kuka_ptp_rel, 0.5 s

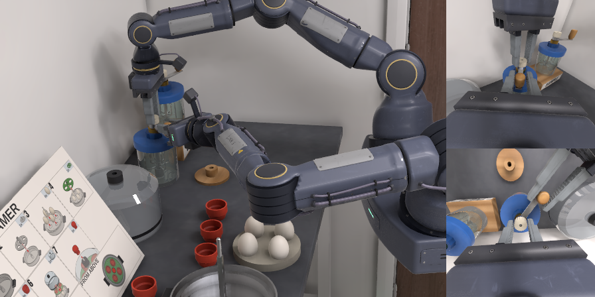R joints 11 58 23 42 -39 85 -160, 653 -282 178, 0 1 -100, 24 97 1, 30. L joints 8 92 67 81 -158 24 -113, 614 -230 173, 59 -77 -25, -79 -61 0, 24. Torso joints 578. Base. Camera 479 1388 951, 0 -89 -47, -100 3 -7

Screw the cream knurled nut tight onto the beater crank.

R: PTP_REL {A1 -1.37, A2 -0.16, A3 -3.62, A4 -0.13, A5 2.58, A6 -0.69, A7 22.25}
R: GRIP(0.0)
